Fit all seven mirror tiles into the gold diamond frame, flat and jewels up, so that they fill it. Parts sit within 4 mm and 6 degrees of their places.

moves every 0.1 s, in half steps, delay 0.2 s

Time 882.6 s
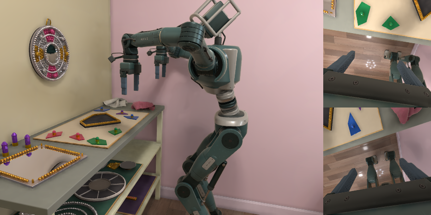C513 R501540618501600500529499596110e523499688 L470546518500600501529499596110e529487472

hold
B501501502
B502504509
B505509517
B507514526
B509518534
B511522542
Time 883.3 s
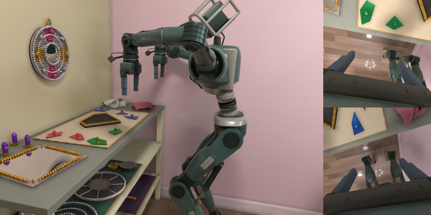C513 R497540611500600500525500597110e516499682 L471545510500600501524499597110e532487467

B513526548
B515529554
B516532559
B516534564
B517536567
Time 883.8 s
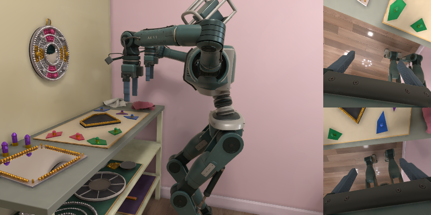C513 R484540581501600501505499600110e489499654 L478545477500600501505499600110e546487446

B517537570
B518538571
B518538572
B518538571
B517537569
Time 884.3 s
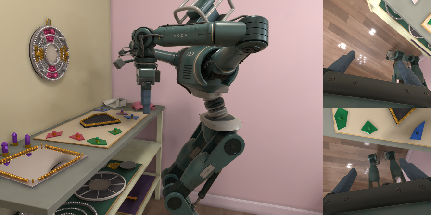C513 R476540537500600501479499598110e461499609 L498546435499600501478499598110e572487424

B517535566
B516533562
B515531557
B513528552
B512524546
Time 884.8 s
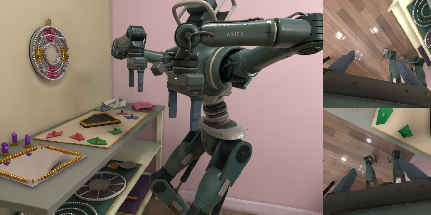C513 R480540495500600501455499589110e447499561 L526546402499600501455499589110e601487409

B510520539
B508516531
B506512523
B504507514
B502503506
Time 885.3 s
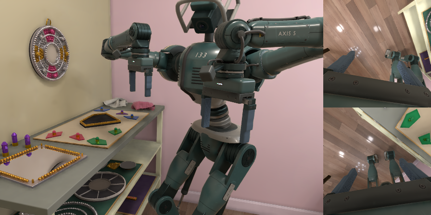C513 R486540473500600501443499582110e445499534 L545546387499600501443499582110e618487405

hold
hold
hold
hold
R497504506500502500460
